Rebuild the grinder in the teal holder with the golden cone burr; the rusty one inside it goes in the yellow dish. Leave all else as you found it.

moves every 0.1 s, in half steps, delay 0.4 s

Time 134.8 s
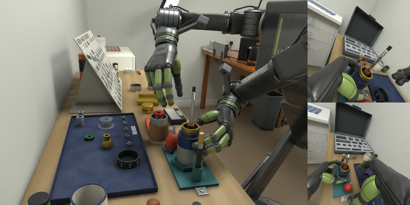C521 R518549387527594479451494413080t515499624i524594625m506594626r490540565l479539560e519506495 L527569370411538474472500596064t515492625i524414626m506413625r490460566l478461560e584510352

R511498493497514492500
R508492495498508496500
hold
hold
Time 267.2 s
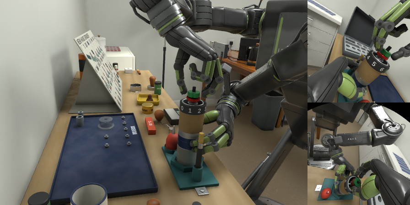C521 R526540370500600500598500482031t515524624i524569625m506570625r490540566l478539559e535501435 L526569370411537474472500596047t515484624i524422626m506422625r490457556l478458550e583510353

Rt501512496i499495498m500494497r500500497l501500497
Rt501516495i499493498m499493497
Rm499493497r500500497l500500497
R502496502500518500500t500509498i500497499m500494498r500500497
R502498502500548500500r500500497l501501498e460508562
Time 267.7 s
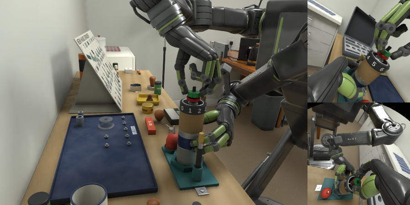C521 R526540370500600500598500481021t515528624i523563625m507565625r490540565l479539559e535501435 L526569370411537474472500596047t515484624i524422626m506422625r490457556l478458550e583510353

R502498504498568500500r500500497l501501498 Lm500515496
R504498504498584500500t500511498m499493498r500501497l500501498
R504498500498598502500t501513497i499496500l500500498e460492600
R502498500498602500500t502514496i499495499m499491497r500501498l500500498
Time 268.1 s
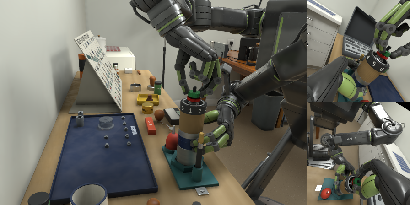C521 R526540370500600501596500472019t516529624i524562624m506565625r490540561l479540555e531502441 L526569370411537474472500596047t515484624i524422626m506422625r490457556l478458550e583510353

R502498500498596500500t502514495l500501498e483464574
R502498500498590500500t501514496r499501499
R502498500498586500500e503440530
R504498500498582500500t500512497m500492497r500501499
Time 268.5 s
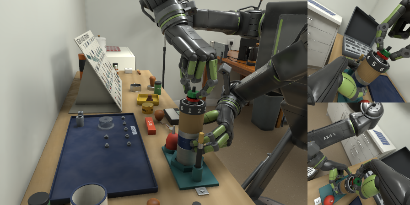C521 R526540370499600501559501420019t515530624i524562625m506565625r490541558l479541553e522500462 L526570370411537474472500596047t515484624i524422626m507422625r490457556l478458550e584510352

R502496500500582500500t500508498i499497499m500493497r500501499
R502498498500584500500r500502499e514464479
R502498498498586500500e511490465
R502498498498594500500t500510497
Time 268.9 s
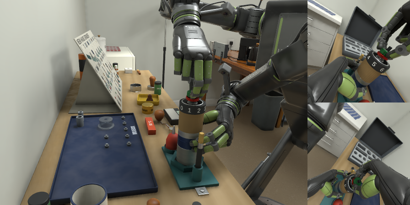C521 R526540370500600500491500400018t516530624i524561625m506565625r490542557l478542551e522488470 L526569370411537474472500596047t515484624i524422626m507422625r490457556l478458550e583510353

R502498500498604500500t500509497m500494498
R502496500498610500500t500511497m500493498
R500496500500610500500t500513497i499495499m500492497e545486409
R500498500500610500500t500509498i500497499m500493497
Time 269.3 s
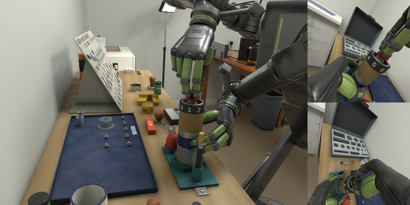C521 R526540370500600500433501426019t516529624i523562625m506565625r490543556l478542551e525483463 L526569370411537474472500596047t515484624i524422626m507422625r490457556l478458550e583510353

R502496500500610502500e547524409
R502498502500610502500
R502498504500606500500i499497499
R503498506500572500500t500511497i499496499
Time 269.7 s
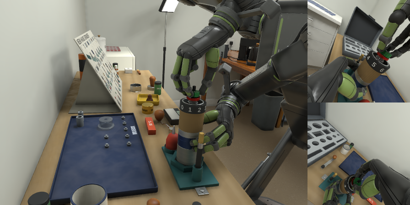C521 R526540370501600500401501488019t516530624i523562625m506565625r490543556l478542551e534481444 L526569370411537474472500596047t515484624i524422626m507422625r490457556l478458550e583510353

R502498504500530500500t500513496m500492497
Rt500509497i499497499m500493497
Rm500493498
hold
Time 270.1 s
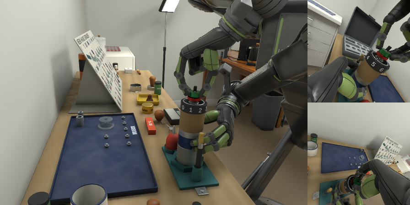C521 R526540369500600500423500564019t515529624i524562625m506565625r490543556l478542551e543488429 L527569370411537474472500596047t515484624i524422626m507422625r490457556l478458550e583510353

hold
R500496502500490500500t500506499i500498500m500496499
R500496502500476500500t500501500i500499500m500499500
R502496502500444500500t500498500i500502500m500502500
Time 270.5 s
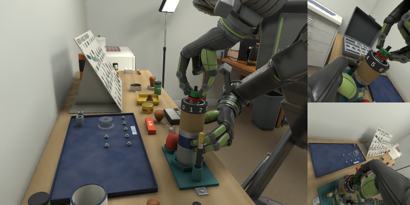C521 R526540369500600500425500566019t515529624i523562625m506565625r490543556l478542551e544488428 L527569370411537474472500596047t515484624i524422626m507422625r490457556l478458550e583510353

R502496502500412500500t499496500i500504500m500504500
R502496504500396500500e449476579
R502496504500394500500m500503500
R502498502500394500500
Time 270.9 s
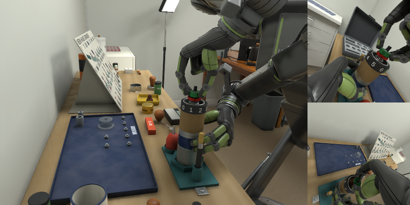C521 R526540369500600501409500541023t516527624i524564625m506566626r490543556l478542551e540486433 L527569370411537474472500596047t515484624i524422626m507422625r490457556l478458550e583510353

R504498502500392500500e456510585
R502498504502392500500i500502500r500499502l500499501
R502498504500396500500i500503500r500497503l501497503
R502500502500402498500r500497504l501498505
